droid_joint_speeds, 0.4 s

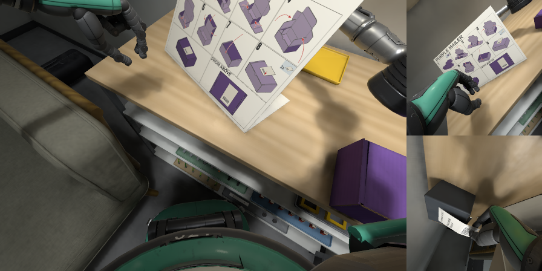R joints 89 39 -71 59 105 -48 149, 784 -181 92, 75 66 -2, -9 7 -99, 0, tips 15 41 124, 17 51 125, 6 44 64, -10 41 57, -21 40 52. L joints 68 55 -35 127 84 -72 4, 465 90 161, 11 -17 -98, -53 82 -21, 16, tips 15 -31 124, 24 -62 126, 6 -62 125, -10 -40 66, -21 -39 60. Torso joints 160. Base. Head -7 50. Camera 173 -9 359, 45 -8 -89, -12 -99 3

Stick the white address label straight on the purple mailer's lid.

[0.18, 0.04, -0.04, 0.03, 0.10, -0.20, 0.18, 0.99, 0.000, 0.000, 0.000, 0.000, 0.000, 0.000, 0.000, 0.003, -0.001, -0.002, 0.002, -0.001, 0.000, 0.000, 0.000, 0.01, 0.00, 0.00, 0.00, 0.00, -0.01, 0.00, 0.83, 0.000, 0.000, 0.000, 0.000, 0.000, 0.000, 0.000, 0.000, 0.000, 0.000, 0.000, 0.000, 0.000, 0.000, 0.000, -0.002, 0.000, 0.000, 0.000, 0.00, 0.00]
